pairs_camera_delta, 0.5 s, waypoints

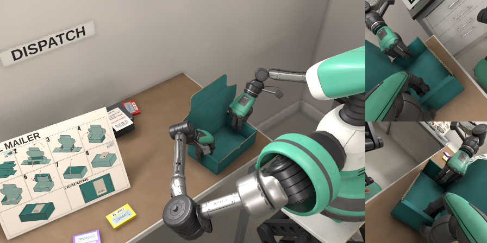R 228 21 1564, -2 73 68, -71 47 -52, 3, tips 14 37 123, 23 55 125, 6 55 126, -11 43 56, -22 42 51. L 76 126 1463, -3 71 71, -74 46 -49, 23, tips 15 -26 125, 24 -64 126, 6 -64 125, -10 -40 63, -21 -38 58. Base. Camera 1137, 1 -72 -69

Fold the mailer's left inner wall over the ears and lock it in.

R: position x=+3 y=-1 z=+6 rotation rx=+0.3 ry=+0.6 rz=-0.4 grip=-3 thumb thumb_x=+7 thumb_y=+36 thumb_z=-20 index index_x=-5 index_y=-26 index_z=-14 middle middle_x=-1 middle_y=-22 middle_z=-13 ring ring_x=+0 ring_y=+0 ring_z=+0 little little_x=+1 little_y=-2 little_z=+1 | L: position x=-7 y=-2 z=-9 rotation rx=-0.9 ry=+1.0 rz=-1.1 grip=-5 thumb thumb_x=-1 thumb_y=-5 thumb_z=-1 index index_x=+0 index_y=+0 index_z=+0 middle middle_x=+0 middle_y=+0 middle_z=+0 ring ring_x=+1 ring_y=+4 ring_z=+10 little little_x=+0 little_y=+0 little_z=+1 | base forward=+0 left=+0 turn_left=+0.0
